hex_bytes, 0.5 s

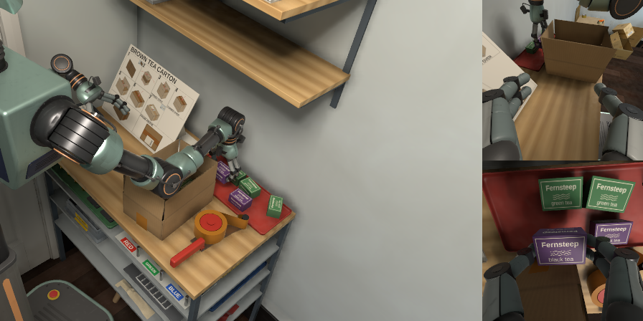R 112 1085 1136, 2 100 3, 73 0 -68, 67, tips 0 -45 145, 12 39 147, -12 39 147. L -281 955 1195, 78 50 -38, -44 0 -90, 99, tips 0 59 146, 12 -58 147, -12 -58 147. Base. Camera 1178, 11 67 74, 99 -16 0

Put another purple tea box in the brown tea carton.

7A37D134082BC207339678008008008008008008008008008018027FF800800800357800800800800800800800800800800800800
